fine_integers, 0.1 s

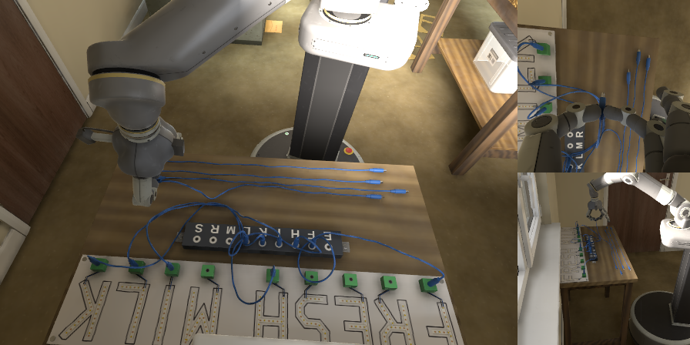R 643 -260 131, -4 -19 -98, -95 -29 10, 3, tips 0 -16 159, 30 95 176, 0 10 161, -30 97 175. Base. Camera 892 53 645, -54 -19 -82, -35 94 2
64307,-25993,13107,23836,-17516,1210,255,0,-1614,15900,3034,9481,17612,0,971,16112,-3034,9695,17534,0,0,0

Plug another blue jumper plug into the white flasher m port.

64882,-21111,13528,25111,-18591,-1562,40,0,785,14000,3034,9441,17629,0,-2529,13112,-3034,9497,17606,2,0,2
